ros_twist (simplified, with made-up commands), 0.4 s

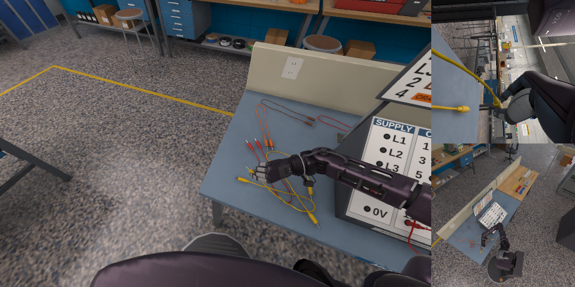R 365 -97 86, 30 71 -64, -69 63 37, 3, tips 11 28 104, 14 48 106, 6 38 52, -8 36 47, -18 35 42. Base. Head 6 55. Camera 123 5 582, 57 7 -82, 11 -99 0

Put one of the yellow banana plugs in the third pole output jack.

twist: {linear: {x: 0.040, y: -0.042, z: 0.053}, angular: {x: 0.27, y: 0.24, z: -0.57}}
gripper: {position: 0.000}
thumb: {thumb_x: 0.000, thumb_y: 0.000, thumb_z: 0.000}
index: {index_x: -0.001, index_y: 0.002, index_z: 0.002}
middle: {middle_x: 0.000, middle_y: 0.000, middle_z: 0.000}
ring: {ring_x: 0.000, ring_y: 0.000, ring_z: 0.000}
little: {little_x: 0.000, little_y: 0.000, little_z: 0.000}
cmd_vel: {linear: {x: 0.000, y: 0.000}, angular: {z: 0.000}}
head: {pan: 0.00, tilt: 0.00}
